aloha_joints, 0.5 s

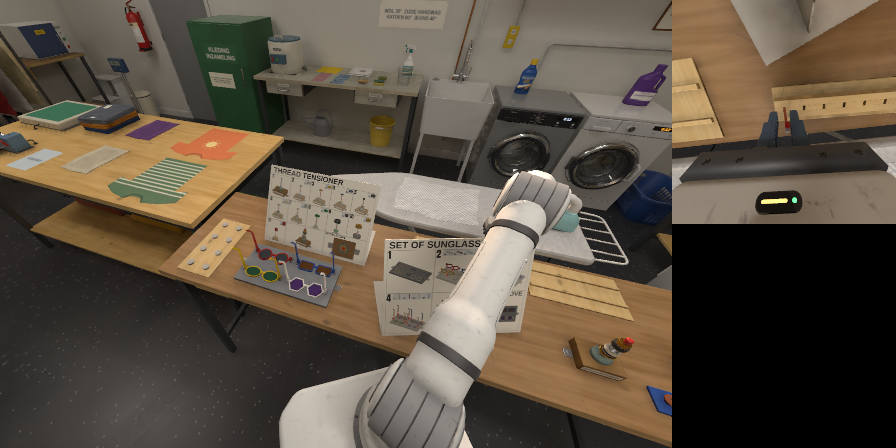R joints 53 61 65 -1 57 -18, 469 -544 929, -4 3 -100, 56 83 1, 16. Torso joints 601. Base. Head -13 44. Camera 4 131 1637, 70 -16 -69, -22 -97 0
[0.922, 1.058, 1.128, -0.011, 1.003, -0.323, 0.15, 0.601, 0.000, 0.000, 0.000, -0.226, 0.767]

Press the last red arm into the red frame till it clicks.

[0.922, 1.046, 1.130, -0.011, 1.014, -0.323, 0.00, 0.601, 0.000, 0.000, 0.000, -0.226, 0.767]
